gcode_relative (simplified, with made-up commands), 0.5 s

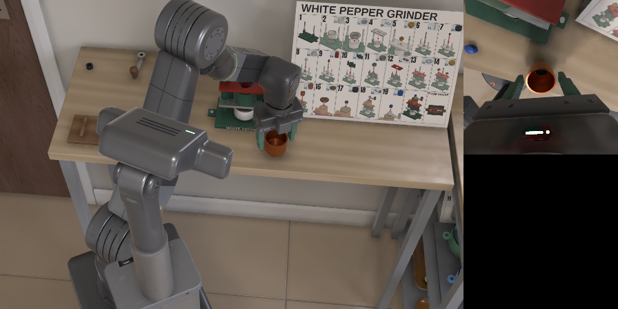R 258 -442 50, -1 0 -100, -7 -100 0, 72. Base. Camera -630 86 1372, 54 -25 -80, -41 -91 1

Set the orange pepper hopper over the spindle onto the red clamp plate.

G91 G1 X0.5 Y0.3 Z-0.1 A0.0 B-0.2 C0.0 S47.3
